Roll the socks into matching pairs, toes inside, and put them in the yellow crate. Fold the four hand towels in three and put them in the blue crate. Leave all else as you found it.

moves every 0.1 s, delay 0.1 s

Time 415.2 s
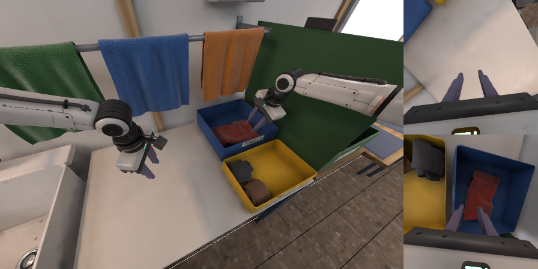C545 R559610374488595528464469588042e605537290 L456612315501599514493514401046e390518280 E500545

R487500504 L498500499 B500500491
R489500504501498500500 L497499499 B500500493
R490500503 L497500499500499500500 B500500495
R492500503500499500500 L497500499 B500500496
R494500502500499500500 L497500499
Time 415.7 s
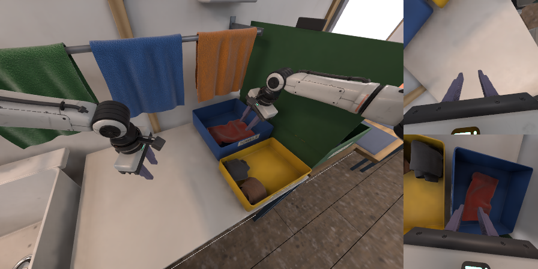C545 R552610376487595529461469587042e601537293 L455613314501599514495514401046e389518279 E500545

R495500501500499500500 L498500499
R496500501500499500500 L498500499500499500500
R497500501 L498500499
hold
hold
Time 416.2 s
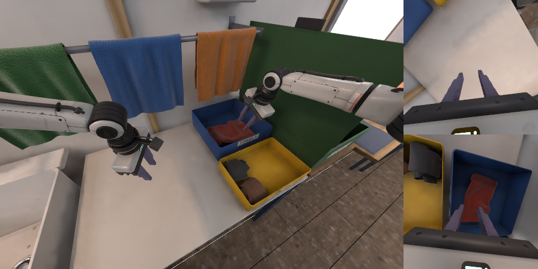C545 R550610377486595528460469586042e599537294 L454613314501599514496514401046e388518278 E500545

hold
R500495502505500502526 L508495509506497499522
R500490503510500504500 L517491519513494497500
R501488503512501504500 L520489521515493497500
R500489504512501504500 L519489521515492497500
R499489504512500504500 L519489522515493496500
